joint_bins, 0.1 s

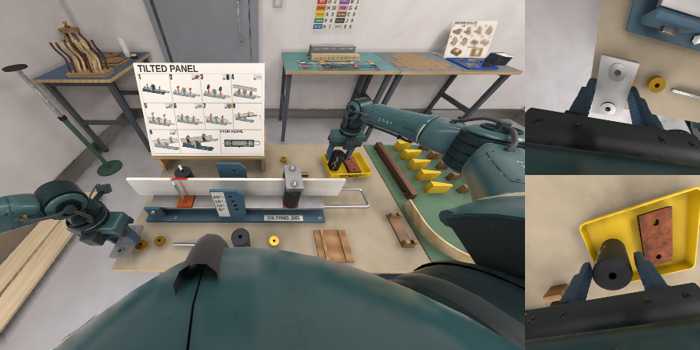R joints 71 54 -83 63 -96 77 -156, 532 -447 63, 1 0 -100, -26 -96 0, 64. L joints 93 64 -121 112 -100 63 -145, 390 308 52, 1 0 -100, -26 -97 0, 48. Torso joints 424. Base. Head -15 49. Camera 105 -20 549, 64 -17 -75, -26 -97 0

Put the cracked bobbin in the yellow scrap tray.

132 130 129 132 128 132 129 147 128 128 128 128 128 128 128 70 128 128 128 128 128 128
